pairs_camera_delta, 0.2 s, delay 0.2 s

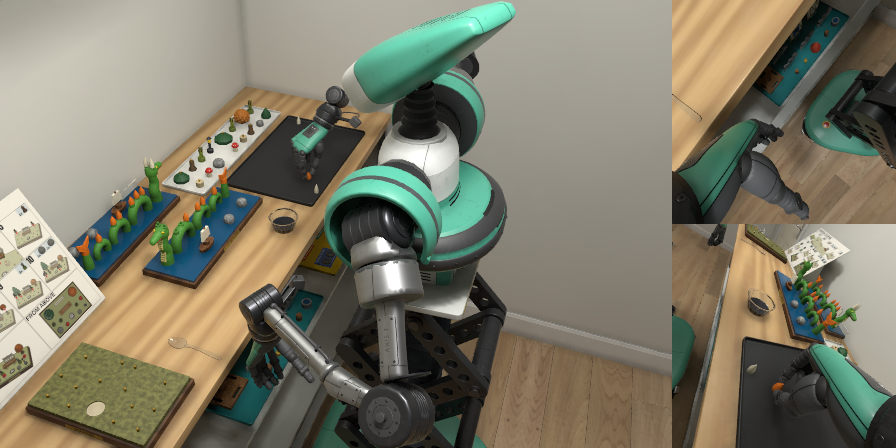R -77 -142 1795, -5 81 59, -78 33 -52, 2, tips 15 35 124, 16 59 126, 7 45 65, -10 41 58, -22 41 53. L -88 312 1321, 53 81 25, 61 -16 -78, 96, tips 15 12 123, 21 -106 124, 4 -106 125, -13 -107 122, -28 -104 102. Base. Camera 1035, 1 -79 -62

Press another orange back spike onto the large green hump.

R: position x=-7 y=+1 z=-8 rotation rx=+0.0 ry=+0.6 rz=+0.5 grip=-2 thumb thumb_x=+1 thumb_y=+7 thumb_z=-2 index index_x=+1 index_y=-6 index_z=-2 middle middle_x=+0 middle_y=+0 middle_z=+0 ring ring_x=+0 ring_y=+0 ring_z=+0 little little_x=+0 little_y=+0 little_z=+1 | L: position x=+0 y=+0 z=+0 | base forward=+0 left=+0 turn_left=+0.0
